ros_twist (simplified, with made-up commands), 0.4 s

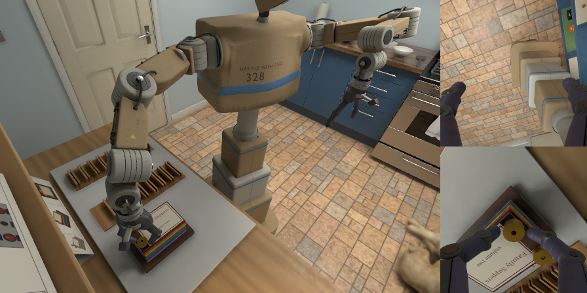R 379 -606 126, 0 0 -100, -50 -87 0, 33, tips 0 -25 146, 0 25 146. L 322 217 266, -3 -1 -100, 0 -100 1, 126, tips 0 72 146, 0 -71 147. Base. Camera 759 -580 786, -65 37 -67, 47 88 4

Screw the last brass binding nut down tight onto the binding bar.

right_twist: {linear: {x: -0.001, y: 0.000, z: 0.000}, angular: {x: 0.00, y: 0.00, z: -0.25}}
right_gripper: {position: 0.019}
right_thumb: {thumb_x: 0.000, thumb_y: 0.018, thumb_z: -0.003}
right_index: {index_x: 0.000, index_y: -0.019, index_z: -0.002}
left_twist: {linear: {x: 0.000, y: 0.000, z: 0.000}, angular: {x: 0.00, y: 0.00, z: 0.00}}
left_gripper: {position: 0.126}
left_thumb: {thumb_x: 0.000, thumb_y: 0.000, thumb_z: 0.000}
left_index: {index_x: 0.000, index_y: 0.000, index_z: 0.000}
cmd_vel: {linear: {x: 0.000, y: 0.000}, angular: {z: 0.000}}
